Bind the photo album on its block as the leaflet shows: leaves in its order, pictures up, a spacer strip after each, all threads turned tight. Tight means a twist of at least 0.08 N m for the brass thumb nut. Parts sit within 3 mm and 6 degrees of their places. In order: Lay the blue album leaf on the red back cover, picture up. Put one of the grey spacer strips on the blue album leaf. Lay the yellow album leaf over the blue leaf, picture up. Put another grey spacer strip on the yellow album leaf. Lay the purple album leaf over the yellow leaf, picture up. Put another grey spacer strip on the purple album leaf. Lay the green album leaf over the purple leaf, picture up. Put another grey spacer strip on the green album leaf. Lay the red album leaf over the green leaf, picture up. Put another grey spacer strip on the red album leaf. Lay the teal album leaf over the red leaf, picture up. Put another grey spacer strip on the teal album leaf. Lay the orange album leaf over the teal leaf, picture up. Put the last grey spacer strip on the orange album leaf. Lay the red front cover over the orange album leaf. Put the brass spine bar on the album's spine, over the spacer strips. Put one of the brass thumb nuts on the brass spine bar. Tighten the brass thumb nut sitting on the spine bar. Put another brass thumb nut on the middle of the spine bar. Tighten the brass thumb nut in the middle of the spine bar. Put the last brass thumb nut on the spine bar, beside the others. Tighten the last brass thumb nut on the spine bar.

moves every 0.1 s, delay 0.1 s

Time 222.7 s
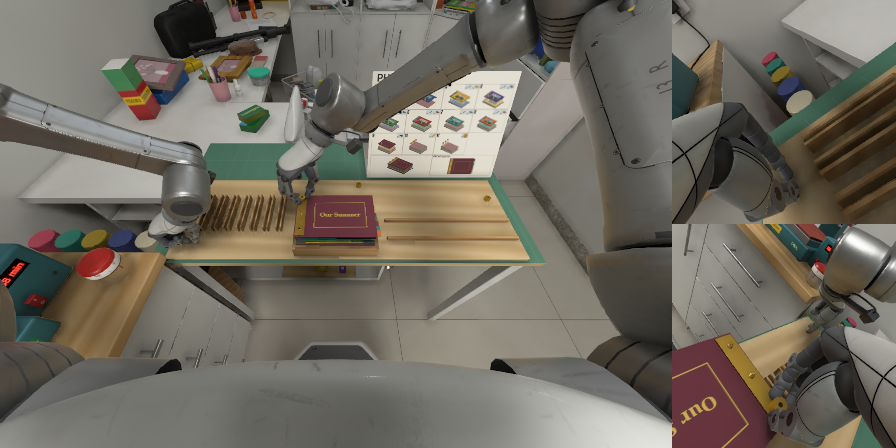C555 R478608346501600500405501470008t516538634i526562635m506561635r489544565e567511331 L402630326500600500600500500000t517458633i518439634m507453579r489456569e373521304 E500555

R499498498501563501500t501517494e477460483
R499498498501563501500t501517494m500495498r500501498
R499499499501563500500t501518494i499494498
R498498500502563499500t501518494r500501499e448484489
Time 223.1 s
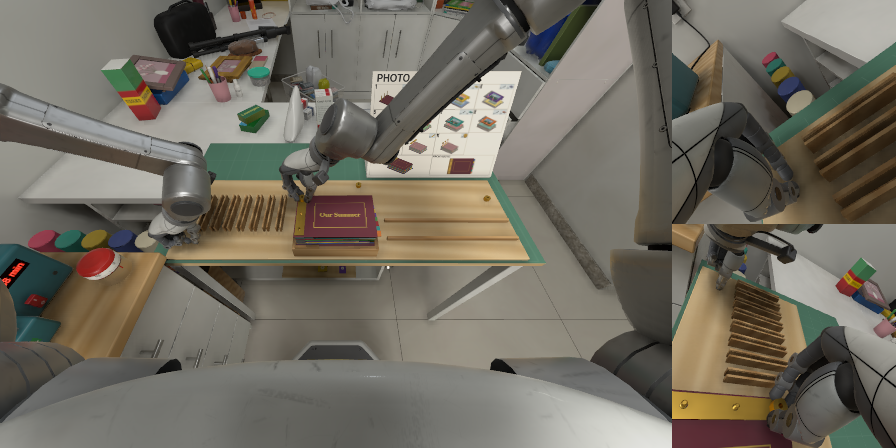C555 R477608346500600498417501556008t516537634i525562635m506561635r489545562e560496324 L402630326500600500600500500000t517458633i518439634m507453579r489456569e373521305 E500555

R499498499502563499500t501518494r500502499e448494491
R500499499501563498500t501518494i500495499
R500499498501547498500t500518493
R499499498502524498500t500518494i499494498
